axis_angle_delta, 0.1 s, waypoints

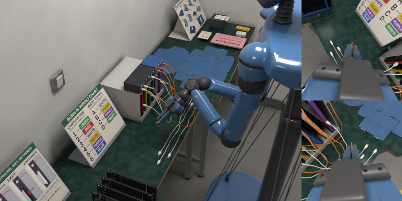R 479 -189 133, 56 -52 -65, -68 -73 0, 8. L 489 176 175, 48 60 -65, 78 -63 0, 8. Base. Camera -48 1467 1395, 33 -71 -62, -91 -41 -1

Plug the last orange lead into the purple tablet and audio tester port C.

right position: 0.6 -0.9 1.4; rotation: 0.02 -0.02 1.00 16.6; gripper: 0.0
left position: 1.3 -7.1 2.9; rotation: 0.01 0.01 -1.00 15.1; gripper: 0.0
base: 0.1 0.0 0.0
